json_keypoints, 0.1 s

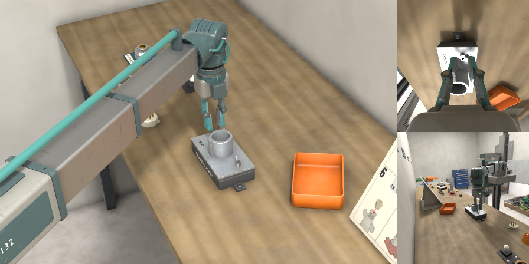R 603 -691 81, 0 0 -100, 3 -100 0, 20. Base. Camera -614 -218 971, 77 -27 -57, -38 -92 -7
{"arm": {"points": [603.1, -691.5, 200.9, 602.3, -671.3, 80.9, 603.3, -711.3, 80.8]}, "base": [0.0, 0.0, 0.000]}

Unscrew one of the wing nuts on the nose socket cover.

{"arm": {"points": [602.9, -691.6, 199.9, 614.6, -675.1, 79.9, 591.1, -707.5, 79.8]}, "base": [-0.1, 0.0, 0.000]}
